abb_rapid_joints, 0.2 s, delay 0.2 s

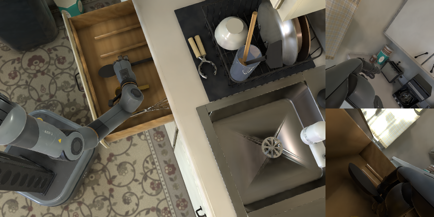R joints -2 26 -15 49 -47 44 43, 480 -286 21, 41 23 -88, 60 66 45, 11, tips 17 34 122, 25 61 125, 6 62 124, -14 61 122. L joints 37 71 -23 118 -116 39 -76, 571 66 581, 27 -90 -34, -94 -32 12, 96, tips 17 13 122, 29 -106 124, 6 -107 125, -18 -107 121. Torso joints 805. Camera 72 -680 1407, 23 11 -97, 44 -90 0
T_ROB_R: MoveAbsJ [-2.1,25.7,-14.6,49.2,-47.4,44.0,43.4], vmax, fine, tool0;
T_ROB_R: g_MoveTo 11.1;
T_ROB_R: Set_thumb [17.0,34.4,122.1];
T_ROB_R: Set_index [24.8,61.4,124.5];
T_ROB_R: Set_middle [5.6,62.5,124.0];
T_ROB_R: Set_ring [-13.8,61.1,121.7];
T_ROB_L: MoveAbsJ [36.5,70.6,-23.4,118.2,-115.8,38.8,-76.3], vmax, fine, tool0;
T_ROB_L: g_MoveTo 96.0;
T_ROB_L: Set_thumb [16.8,12.6,122.0];
T_ROB_L: Set_index [29.1,-105.9,123.5];
T_ROB_L: Set_middle [5.6,-106.9,124.6];
T_ROB_L: Set_ring [-18.0,-107.0,121.0];
Set_torso [804.8];

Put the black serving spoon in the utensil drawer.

T_ROB_R: MoveAbsJ [-2.4,25.9,-14.6,49.8,-47.4,44.0,43.7], vmax, fine, tool0;
T_ROB_R: g_MoveTo 37.8;
T_ROB_R: Set_thumb [17.1,15.3,123.3];
T_ROB_R: Set_index [25.6,70.7,124.6];
T_ROB_R: Set_middle [5.6,70.3,124.1];
T_ROB_R: Set_ring [-14.8,70.4,120.7];
T_ROB_L: MoveAbsJ [36.8,70.4,-23.6,118.0,-116.0,39.0,-76.3], vmax, fine, tool0;
